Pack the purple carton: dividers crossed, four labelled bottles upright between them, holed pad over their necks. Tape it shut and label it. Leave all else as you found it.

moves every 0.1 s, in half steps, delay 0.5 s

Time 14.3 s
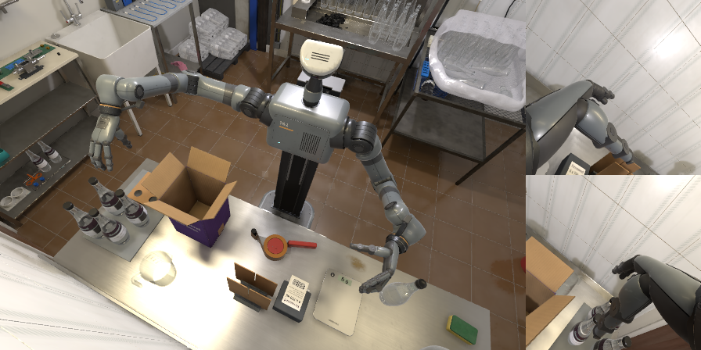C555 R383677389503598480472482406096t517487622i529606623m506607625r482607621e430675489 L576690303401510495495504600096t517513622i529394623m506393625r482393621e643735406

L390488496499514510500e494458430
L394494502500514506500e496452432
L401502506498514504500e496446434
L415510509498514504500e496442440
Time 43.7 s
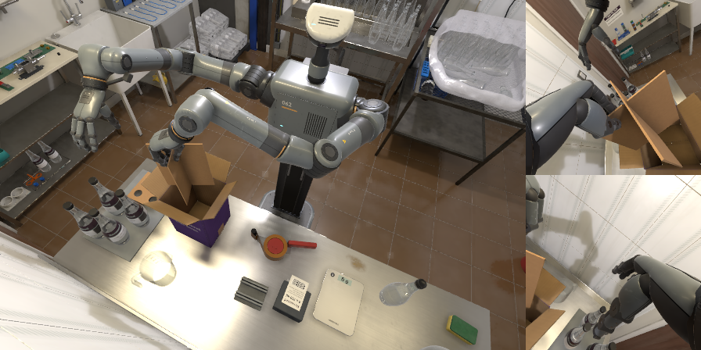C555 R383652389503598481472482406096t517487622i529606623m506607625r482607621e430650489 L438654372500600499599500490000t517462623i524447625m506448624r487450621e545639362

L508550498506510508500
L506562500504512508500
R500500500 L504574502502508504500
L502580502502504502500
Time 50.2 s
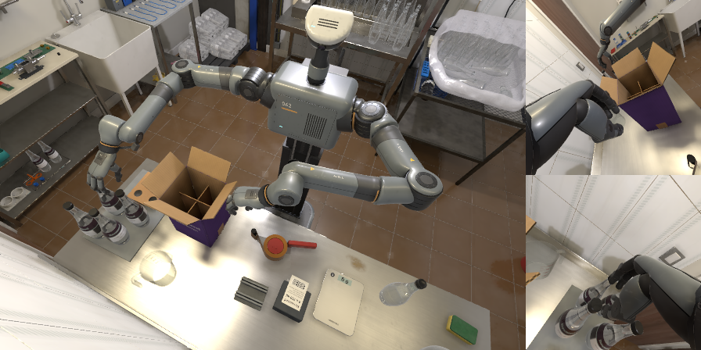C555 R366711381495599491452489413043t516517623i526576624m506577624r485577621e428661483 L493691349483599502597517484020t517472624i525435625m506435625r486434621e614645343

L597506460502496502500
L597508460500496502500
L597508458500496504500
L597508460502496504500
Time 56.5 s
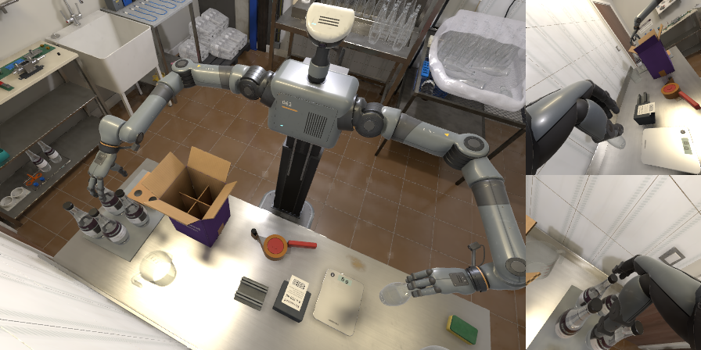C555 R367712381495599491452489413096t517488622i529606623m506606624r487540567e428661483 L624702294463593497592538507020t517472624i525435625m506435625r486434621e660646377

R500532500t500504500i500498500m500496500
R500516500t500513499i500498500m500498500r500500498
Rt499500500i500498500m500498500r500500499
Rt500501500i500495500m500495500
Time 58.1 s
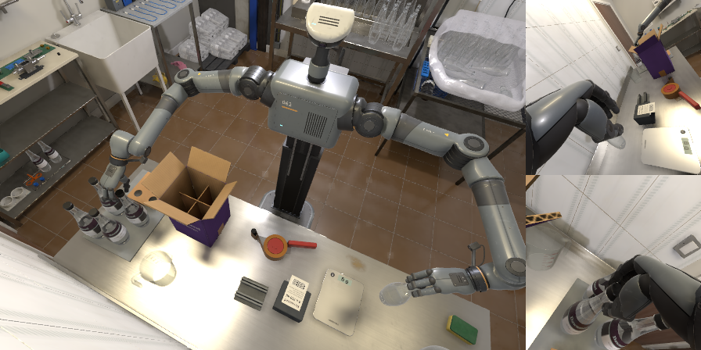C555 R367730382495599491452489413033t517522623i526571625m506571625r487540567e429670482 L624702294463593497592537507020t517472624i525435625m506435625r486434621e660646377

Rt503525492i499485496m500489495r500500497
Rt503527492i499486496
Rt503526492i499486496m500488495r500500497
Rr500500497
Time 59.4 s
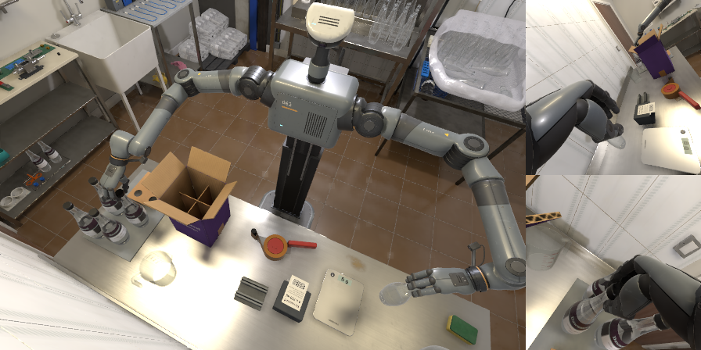C555 R367730382495599491452489413022t517526623i525566625m506565624r487540560e429670482 L624702294463593497592537507020t517472624i525435625m506435625r486434621e660646377

R510384505r500502499
R510388505
R508386502e500448504 Le500500502
R508388504e502452502
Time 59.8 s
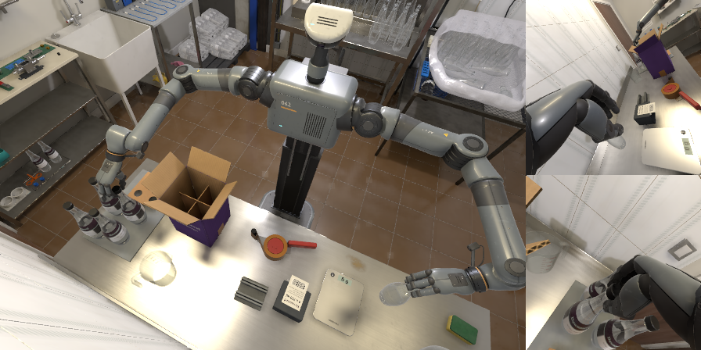C555 R367721382495599491452490413022t517526623i525565625m506565624r487541558e429666483 L623702293463593497593537507020t517472624i525435625m506435625r486434621e660646377

R510386505e502462500
R512388507e498466492
R510386507500498500500e502462494
R514388507500496500500
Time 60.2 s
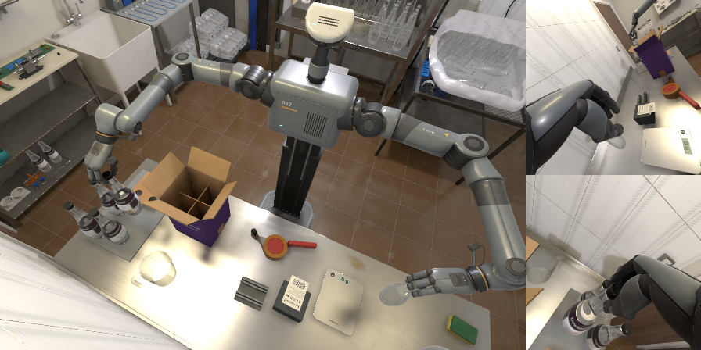C555 R368697383495599491452489413022t516527623i525566625m506565624r486543556e428655485 L624702294463593497592537507020t517472624i525435625m506435625r486434621e660646377

R520388505500494500500
R528390506500488500500
R536394506500484500500
R546400509500476500500
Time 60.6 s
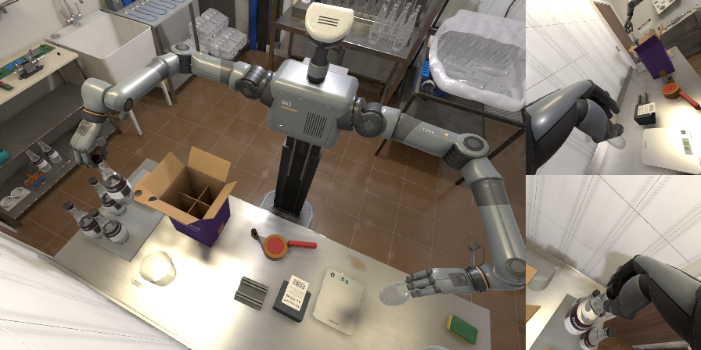C555 R370673383495599491452489413022t516527623i525565625m506565624r486543556e429646485 L623701294463593497592537507020t517472624i525435625m506435625r486434621e660646377

R553412511500470500500
R557430511500468502500
R559444512500466500500
R560458510502464500500
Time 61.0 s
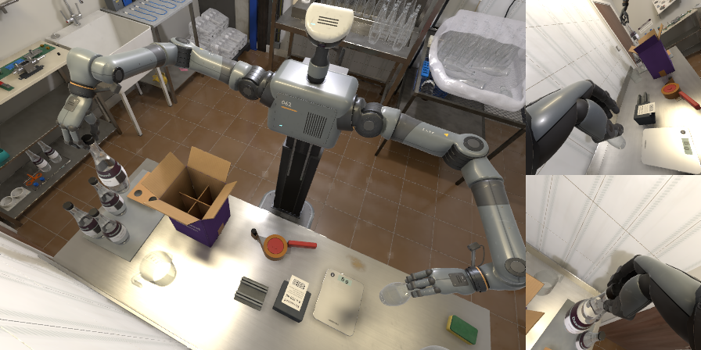C555 R374651384496599490458489410022t516527623i525565625m506565624r486543556e429638483 L623702294463593497592537507020t517472624i525435625m506435625r486434621e660646377

R558468509502464500500e504488498
R559478512500462500500e502500502
R557484511500462500500e500502500
R555490513500464498500e498506500
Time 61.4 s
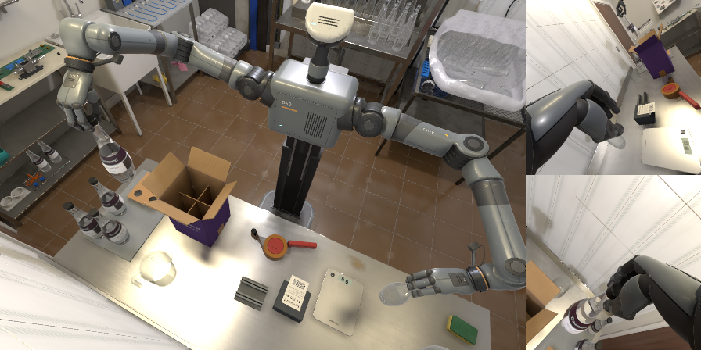C555 R385634386498599489480489403022t516527623i525565625m506565624r486543556e430632481 L624702294463593497592537507020t517472624i525435625m506435625r486434621e660646377

R557492513500464498500e498508500
R555496513500464500500e498506500
R555496513500464500500e500504500
R555496515502464500500
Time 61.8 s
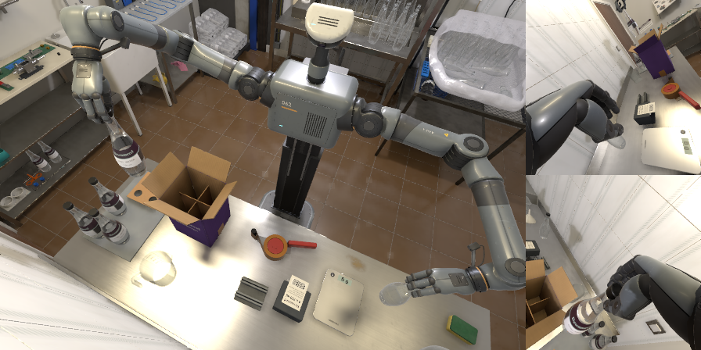C555 R398628387500599489508489401022t516527623i525565625m506565624r486543556e430631481 L624702294463593497592537507020t517472624i525435625m506435625r486434621e660646377

R555494515502464500500
R553494515500464500500
R553498515500464498500
R553502517500464498500
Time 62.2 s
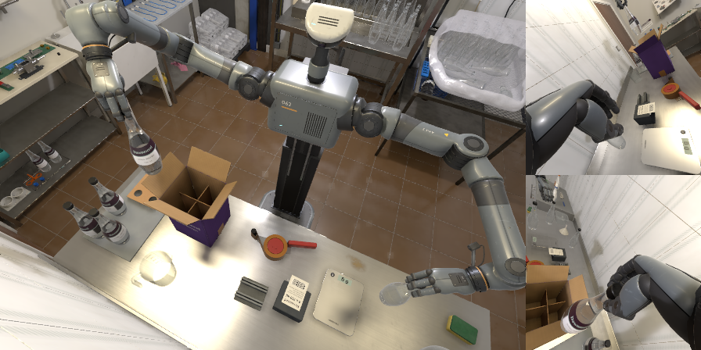C555 R409628390503599490535489407022t516527623i525565625m506565624r486543556e429633481 L623702294463593497592537507020t517472624i525435625m506435625r486434621e660646377

R551510517500464500500
R545528515500468500500e492530498
R539544512500472500500e492542502
R525544510502482500500e494540502
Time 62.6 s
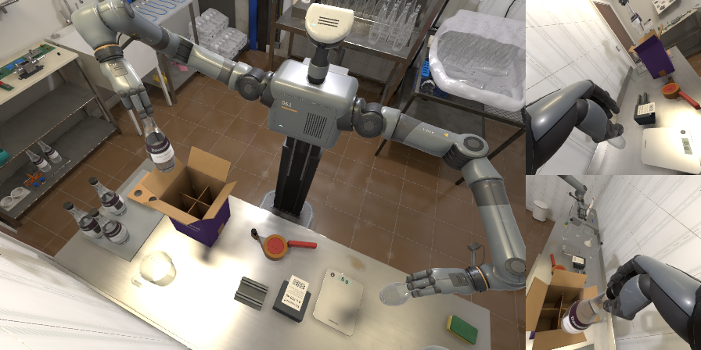C555 R421628392506599491559490420022t516527623i525565625m506565624r486543556e429634480 L624702294463593497592537507020t517472624i525435625m506435625r486434621e660646378

R512534507e498530504
R504516502
R502500502500500500500
hold
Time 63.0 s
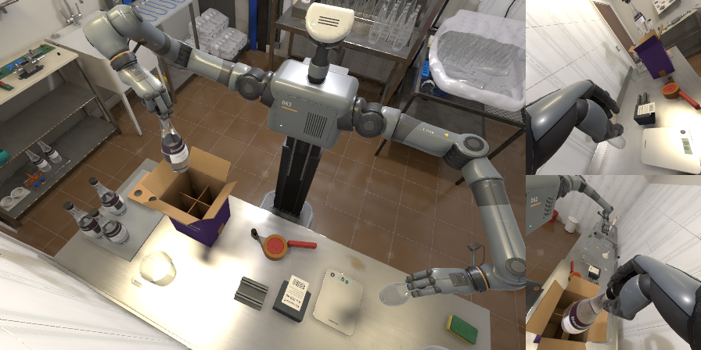C555 R431633395508599493577489437022t516527623i525565625m506565624r486543556e428638479 L624702294463593497592537507020t517472624i525435625m506435625r486434621e660646377

hold
hold
hold
R502494502
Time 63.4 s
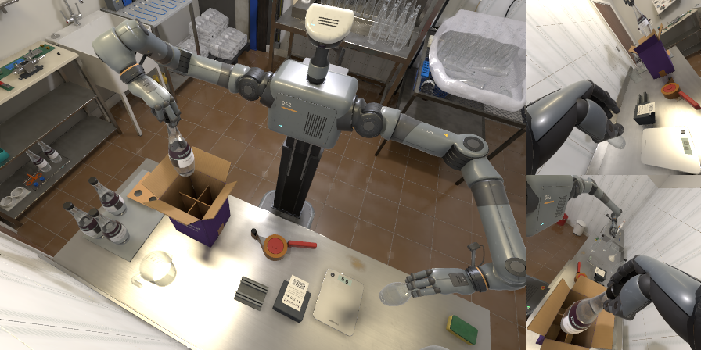C555 R434640396508599494581490442022t516527623i525565625m506565624r486543556e427645480 L624702294463593497592537507020t517472624i525435625m506435625r486434621e660646378

hold
R504494502
hold
hold
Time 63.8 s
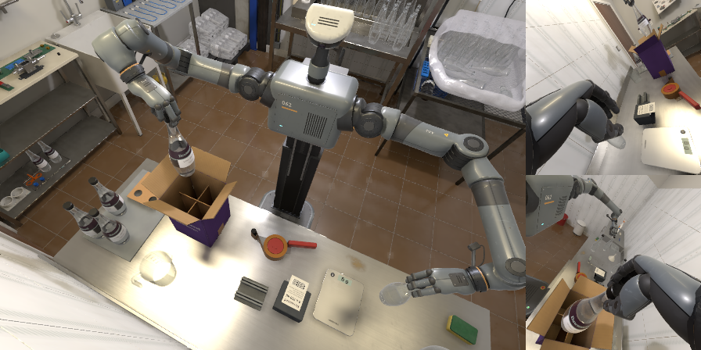C555 R434640396508599494581490442022t516527623i525565625m506565624r486543556e427645480 L624702294463593497592537507020t517472624i525435625m506435625r486434621e660646378

R502494502
R502504502
R502520502
R502538502502500500500
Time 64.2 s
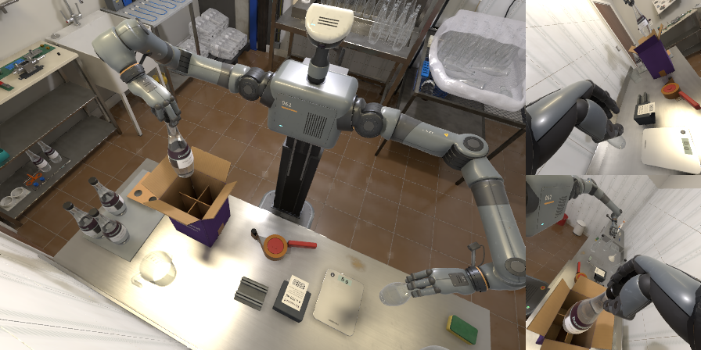C555 R434640396508599494581490442022t516527623i525565625m506565624r486543556e427645480 L624702294463593497592537507020t517472624i525435625m506435625r486434621e660646378

R504550504
R504562504502500500500e505544514 Le500500502
R504572502502500500500e507544518
R504578502e509546517
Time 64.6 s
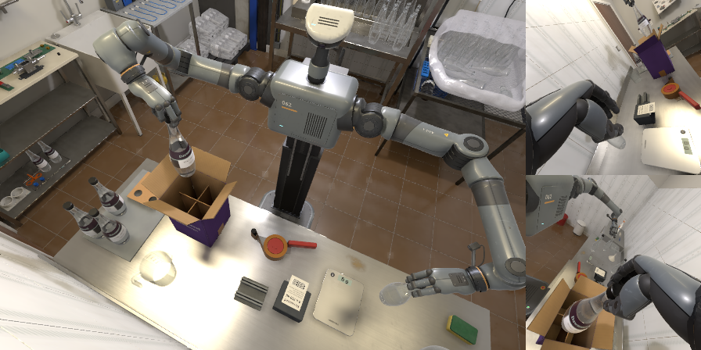C555 R434641396508599494581490442022t516527623i525565625m506565624r486543556e427646480 L624702294463593497592537507020t517472624i525435625m506435625r486434621e660646378

R502576502e511546517
R500568500e511538515
R500560500t507536485i498480493e511530517
R502552502
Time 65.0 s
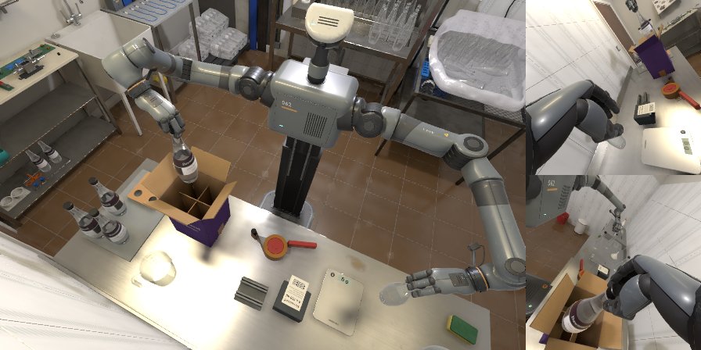C555 R434655397508600496581491442022t516527623i525565625m506565624r486543556e427655482 L624702294463593497592537507020t517472624i525435625m506435625r486434621e660646378

R502550502
R502556500
R502566500
R502576500
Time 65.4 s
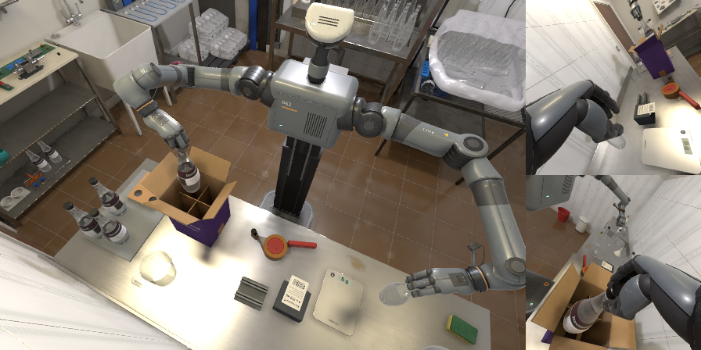C555 R434672397508600496581491442022t516527623i525565625m506565624r486543556e429665485 L624702294463593497592537507020t517472624i525435625m506435625r486434621e660646378

R500584500e515524517
R500590500e515522515
R502590502t504536485m500484493e515524511
R502588502e516526509
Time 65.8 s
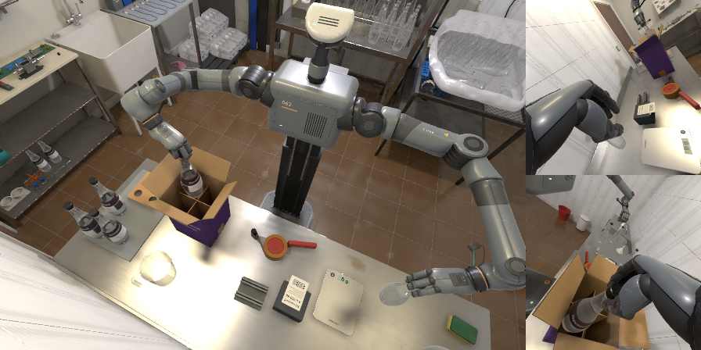C555 R434686397508600496581491442022t518526623i525566625m506564624r486543556e432671488 L624702294463593497592537507020t517472624i525435625m506435625r486434621e660646378

R500584500e514524505
R500572500e512520503
R502552500e508514500
R502534502
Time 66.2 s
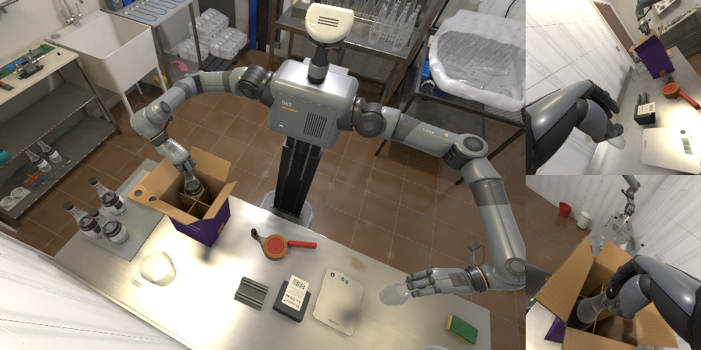C555 R434706397509600496581491442022t518526623i525566625m506564624r486543556e435677491 L624702294463593497592537507020t517472624i525435625m506435625r486434621e660646378

R502524502
R502518500t502519495i499490497m500492497
R502506500t501500500i500499500m500499500
Rt500499500i500501500m500501500
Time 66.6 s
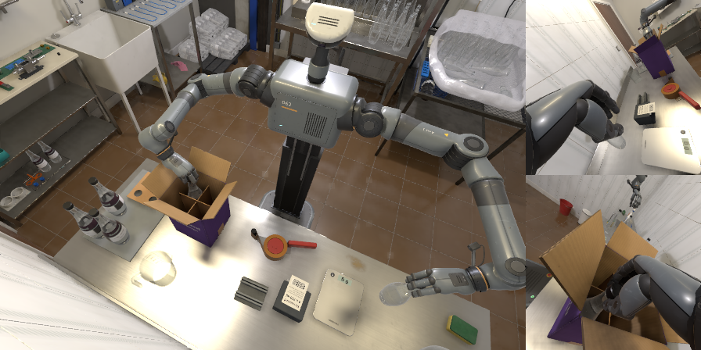C555 R434724397509600496581491442022t518526623i525566625m506564625r486543556e439682493 L624702294463593497592537507020t517472624i525435625m506435625r486434621e660646378

Rt500499500i500502500m500502500
Rt500499500i500502500m500502500
Rt500498500i500503500m500503500
Rt500493500i501508500m500509500r500499504
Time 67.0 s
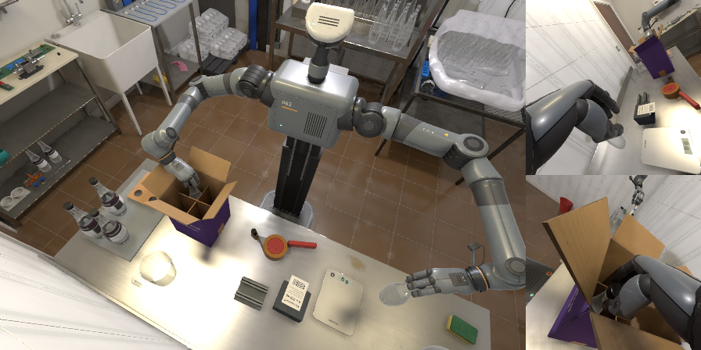C555 R435730397508600496581491442023t517526623i525566625m506564625r486543556e440684492 L624702294463593497592537507020t517472624i525435625m506435625r486434621e660646378

Rt500494499i501507499m500510499r500499505
Rt499496500i500504500m500506500r500499505
Ri500501500r500499505
Rt499501500m500499500r500499505
